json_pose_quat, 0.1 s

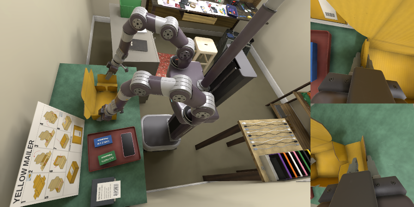R 534 -246 66, 47 22 -85, 0 -97 -25, 30. L 575 73 24, 54 -1 -84, -1 -100 1, 14. Base. Camera 439 466 946, -24 -46 -85, -97 12 21
{"right": {"position": [0.534, -0.246, 0.066], "rotation": [0.124, -0.962, 0.033, -0.242], "gripper": 0.030}, "left": {"position": [0.575, 0.073, 0.024], "rotation": [0.006, 0.960, -0.002, 0.279], "gripper": 0.014}, "base": [0.000, 0.000, 0.000]}

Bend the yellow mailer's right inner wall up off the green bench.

{"right": {"position": [0.534, -0.246, 0.065], "rotation": [0.124, -0.962, 0.032, -0.242]}, "left": {"position": [0.574, 0.072, 0.018], "rotation": [0.007, 0.957, -0.001, 0.289], "gripper": 0.012}}
